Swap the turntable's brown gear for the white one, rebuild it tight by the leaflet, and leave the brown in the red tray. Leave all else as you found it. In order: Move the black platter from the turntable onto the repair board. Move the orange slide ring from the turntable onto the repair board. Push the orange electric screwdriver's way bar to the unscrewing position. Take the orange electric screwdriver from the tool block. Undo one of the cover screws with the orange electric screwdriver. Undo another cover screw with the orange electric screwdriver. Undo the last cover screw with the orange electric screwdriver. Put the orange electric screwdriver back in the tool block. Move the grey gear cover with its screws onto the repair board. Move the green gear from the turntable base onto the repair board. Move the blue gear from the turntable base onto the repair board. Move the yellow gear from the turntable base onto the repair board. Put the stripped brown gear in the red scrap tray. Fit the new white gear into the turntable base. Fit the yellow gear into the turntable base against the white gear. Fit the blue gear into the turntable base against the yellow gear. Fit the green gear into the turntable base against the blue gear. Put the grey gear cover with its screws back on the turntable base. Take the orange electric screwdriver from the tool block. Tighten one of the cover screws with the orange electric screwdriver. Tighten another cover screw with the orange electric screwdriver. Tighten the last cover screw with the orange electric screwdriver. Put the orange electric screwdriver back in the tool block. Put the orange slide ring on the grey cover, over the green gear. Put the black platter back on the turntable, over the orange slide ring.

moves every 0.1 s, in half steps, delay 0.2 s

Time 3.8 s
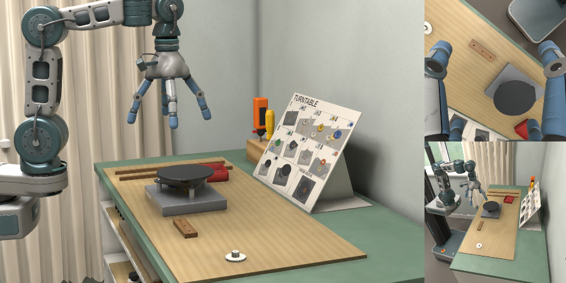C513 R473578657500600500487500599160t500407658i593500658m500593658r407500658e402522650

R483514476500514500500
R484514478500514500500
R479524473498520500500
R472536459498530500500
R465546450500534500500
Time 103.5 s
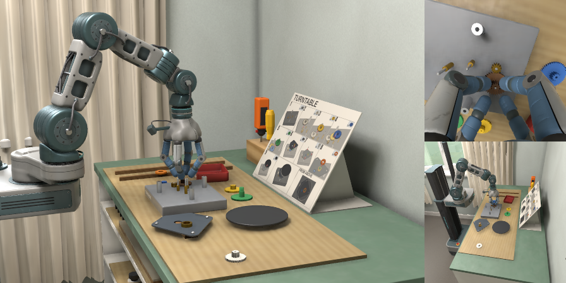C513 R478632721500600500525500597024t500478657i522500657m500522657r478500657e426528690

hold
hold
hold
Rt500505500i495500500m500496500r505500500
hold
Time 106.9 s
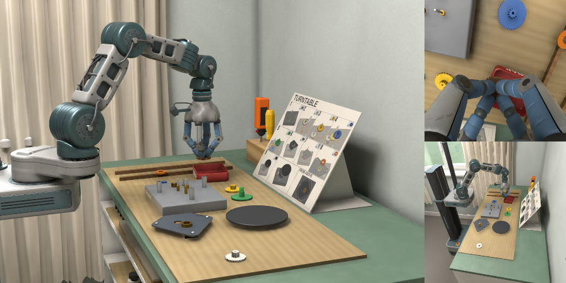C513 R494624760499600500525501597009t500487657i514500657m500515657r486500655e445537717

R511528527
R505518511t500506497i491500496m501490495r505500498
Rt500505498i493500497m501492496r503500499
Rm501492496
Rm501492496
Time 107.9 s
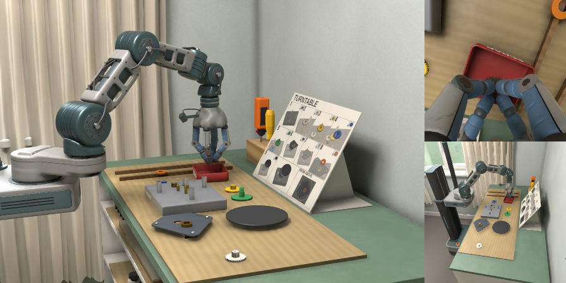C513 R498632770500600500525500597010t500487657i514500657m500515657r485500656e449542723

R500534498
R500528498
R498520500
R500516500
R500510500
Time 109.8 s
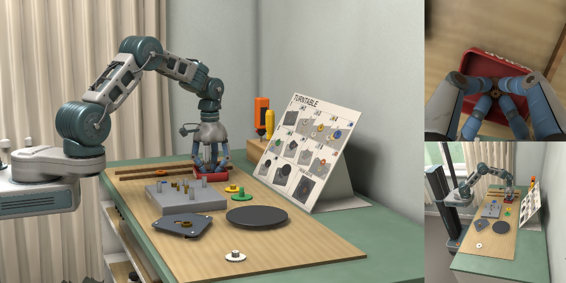C513 R498642769500600500525500597026t500477657i522500657m500521657r478500657e451545725

R500498500i498500500m500501500
R500480500m500501501
R500458498e489490487
R502448484
R502450466
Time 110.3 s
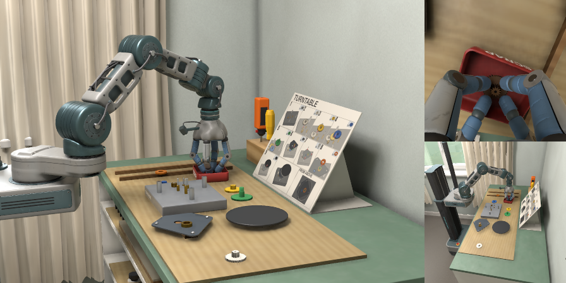C513 R498638769500600500525500597026t500478657i522500657m500522658r478500657e450544724

R505462436
R508474412
R510484394
R510488390
R508490390
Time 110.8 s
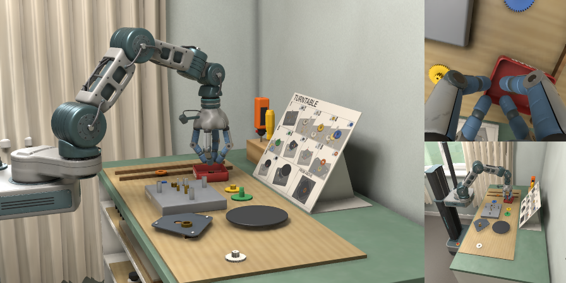C513 R500629751500600500525500597026t500478657i522500657m500523658r478500657e446537711

R508492390
R510494390
R510494390e484494442
R510496388e484500442
R508498388
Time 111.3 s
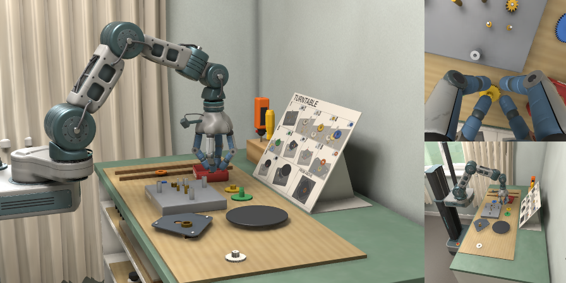C513 R502627722500600500525500597026t500478657i522500657m500522658r478500657e441534694

R508500390
R510502392
R510504390
R510504390
R510502390
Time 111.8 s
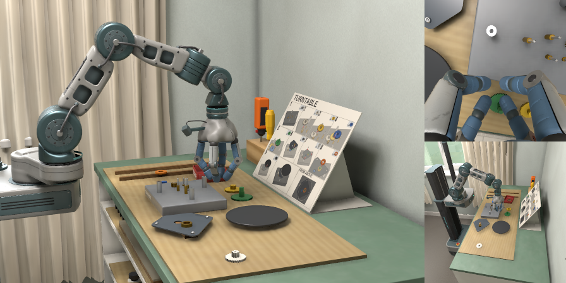C513 R504627692500600500525500597026t500478657i522500657m500522658r478500657e438534681

R508502390
R508504390
R510504390
R510504390e506522450
R510502390
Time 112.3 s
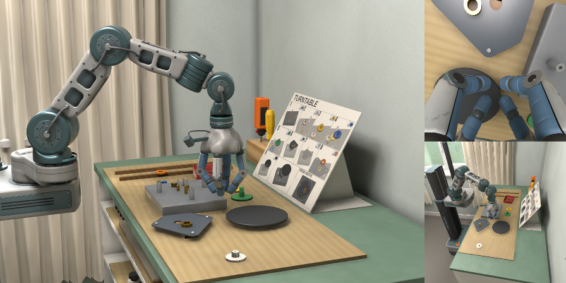C513 R506628663500600500525500597026t500478657i522500657m500522658r478500657e439536669

R508502388
R510504390
R510504392
R508502390
R508502390
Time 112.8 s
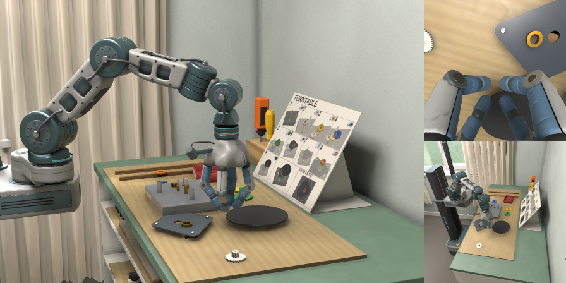C513 R508629634500600500525500597026t500478657i522500657m500522658r478500657e443543655

R510504392
R510506394
R509508402
R506514426
R505520452
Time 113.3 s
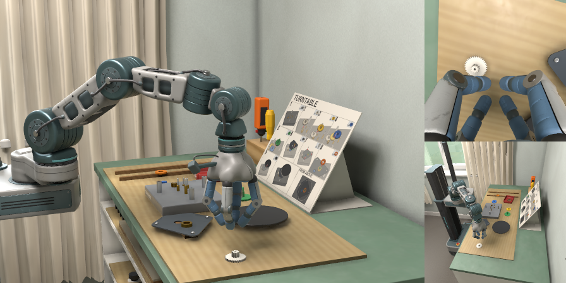C513 R510630605500600501525499597026t500478657i522500657m500522658r478500657e449556643

R505514476
R503506492
hold
hold
hold
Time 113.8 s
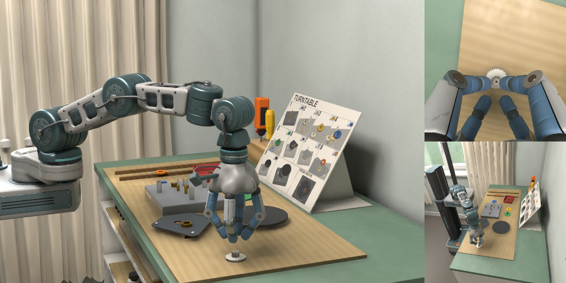C513 R511633599500600500525500597026t500478657i522500657m500522658r478500657e452562640

R500520502
R500538504e496514496
R502542504
R502536502
R500526502
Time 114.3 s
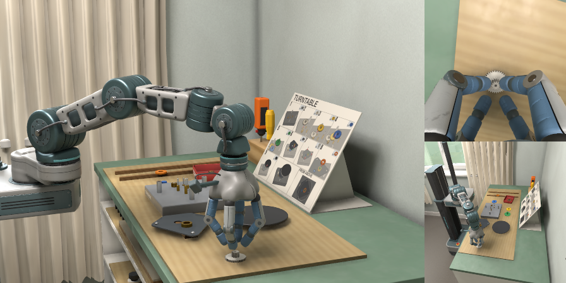C513 R511639599500600500525500597026t500478657i522500657m500522658r478500657e451564639

R500518502
R500508500
hold
hold
Rt500504500i496500500m500494499r505500500
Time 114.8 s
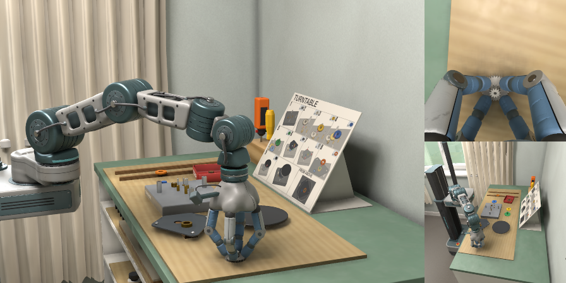C513 R511643600500600500525500597026t500478657i522500657m500522658r478500657e452565639

hold
Rt500505500i496500500m500494500r505500500
Rt500505500i496500500m500495500r505500500
Rt500505500i501500500m500495500r500500499
Rt500499500i501500500m500495500r500500499
Rt500501499i497500499m500498499r503500499
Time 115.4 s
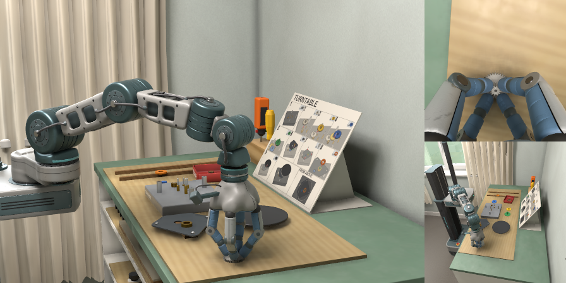C513 R511643600500600500525500597014t500483658i519500658m500516658r483500658e452565639

Rt500505497i492500497m500494496r508500497
Rt500509496i488500495m500491495r512500495
Rt500509496i488500495m500489494r511500495
hold
Ri489500494r508500496
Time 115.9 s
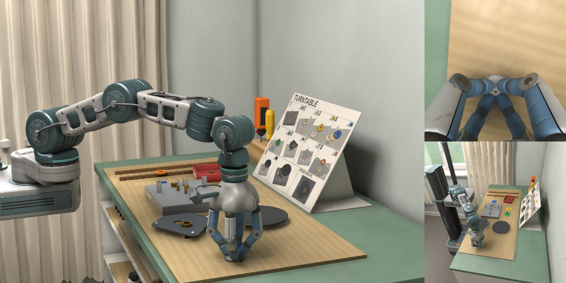C513 R511643600500600500525500597009t500485657i517500657m500513657r488500656e452565639

hold
hold
R497482506
R494464517
R487458545
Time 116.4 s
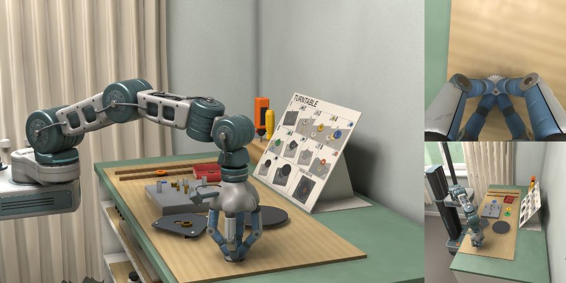C513 R511643600500600500525500597009t500485657i517500657m500513657r488500656e452565639

R480464570
R476472590
R473478600
R470482603
R470484603
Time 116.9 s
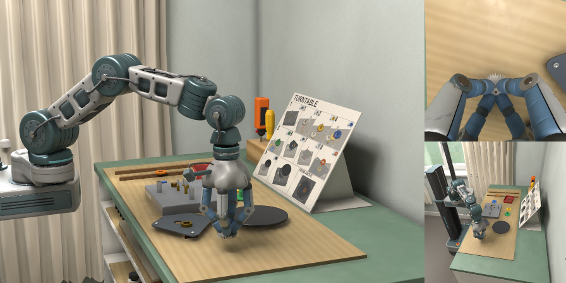C513 R507634616500600499525501597009t500485657i517500657m500513657r488500656e445551646

R472486604e463464540
R472486604
R470484603
R472484604
R472484604
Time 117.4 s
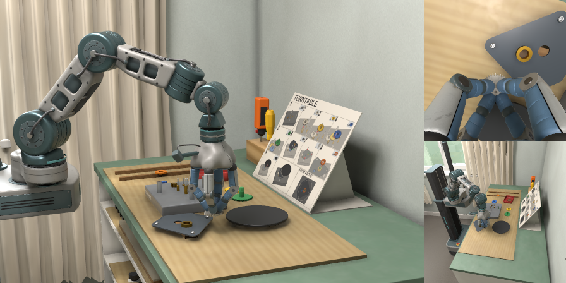C513 R498629646501600499525501597009t500485657i517500657m500513657r488500656e433536661

R472484604
R472484604
R472484604
R473484602
R473484602
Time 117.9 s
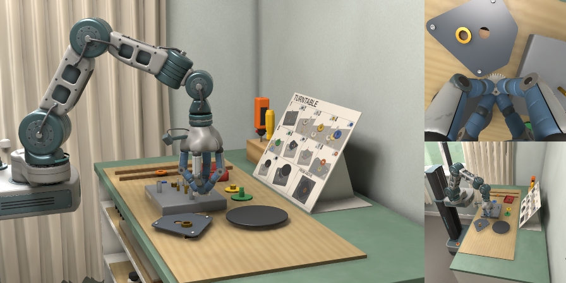C513 R492625671501600499525500597009t500485657i517500657m500513657r488500656e427530670

R472486604
R472488604
R470494603
R471500601
R473504596e501504528
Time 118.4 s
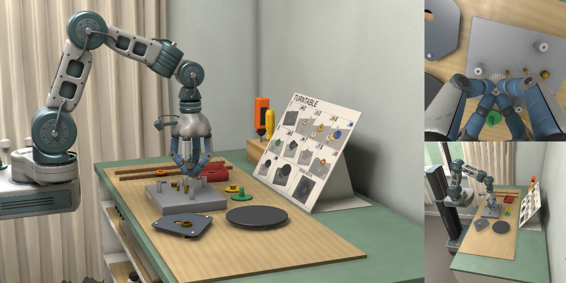C513 R485622698500600499525500597009t500485657i517500657m500513657r488500656e422526679

R478508586
R483516561
R490524539
R494526517
R498520504i489499495r508499496
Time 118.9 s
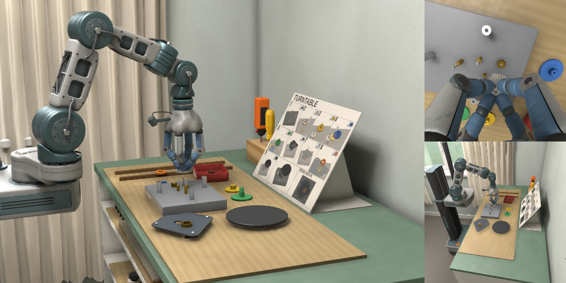C513 R479625720500600499525501597009t500485657i517500657m500513657r488500656e424527688

R500510500i489499495r508499496
Ri489499495r508499496
Ri488499495r508499496
Ri488499495m501489495r508499496
Ri488499494m501489494r508499495
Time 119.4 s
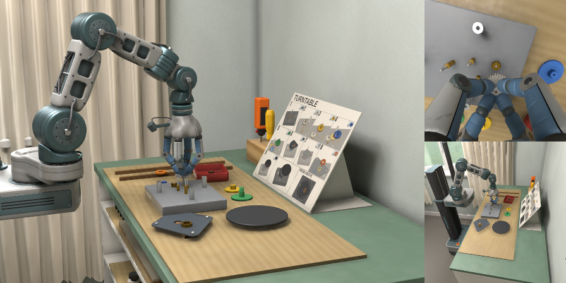C513 R479628721500600500525500597009t500485657i517500657m500513657r488500656e425527689

R502502500t500507497i488499494m501490495r508499496
R502504500i488499494m501490495r508499496
R500506500i488498494m501490495r508499496
R500508500i488498494m501490495r508499496
R500510500i488498494m501490495r508499496
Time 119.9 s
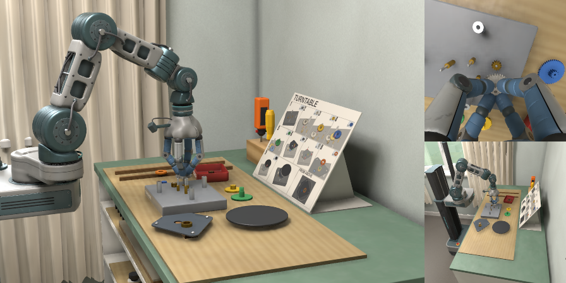C513 R479628721500600500525500597009t500485657i517500657m500513657r488500656e425527689

R500512500i488498494m501490495r508498496
R500510500i488498494m501490495r508498496
R500510500i488498494m501490495r508498496
R500510500i488498494m501490495r508498496
R500510500i488498494m501490495r508498496
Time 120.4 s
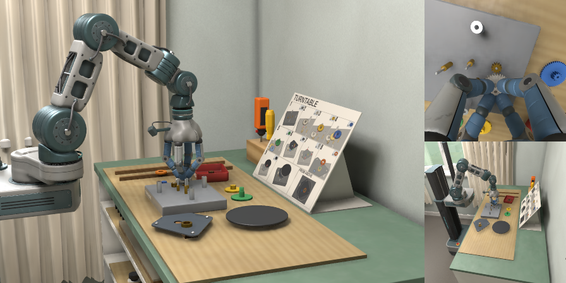C513 R479632721500600500525500597009t500485657i517500657m500513657r488500656e426528690

R500510500i488498494m501490495r508498496
R500510500i488498494m501490495r508498496
R500508500i488498494m501490495r508498496
R500504500i488498494m501490495r508498496
Ri488498494m501490495r508498496
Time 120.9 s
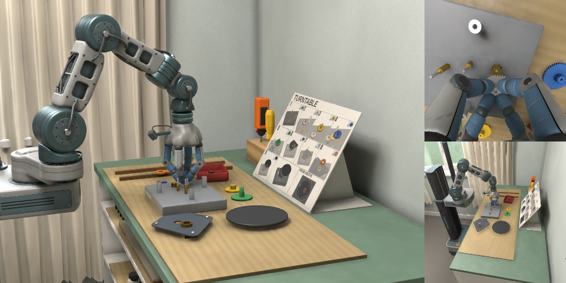C513 R479634721500600500525500597009t500485657i517500657m500513657r488500656e427529690

Ri488498494m501490495r508498496
Ri488498494m501490495r508498496
Rt500506497i491498495m501493496r506499496
Rt500502499i497499499m500498499r502499499
Rt500499500i501500500m500501500r499500500
Rt500497500i503500500m500503500r497500500
Rt500495500i505500500m500504500r496500500
Rr496500500
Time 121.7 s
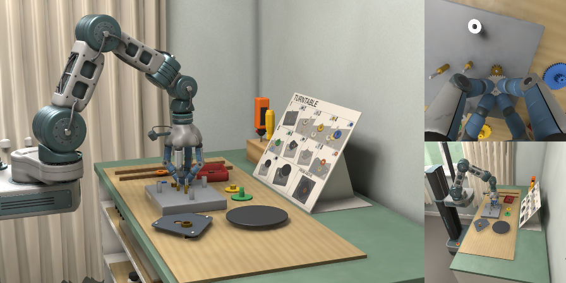C513 R479634721500600500525500597011t500484657i518500658m500514657r487500656e428529690

hold
Ri502500500
Rt500499500m500501500
hold
R500498500
R500482500
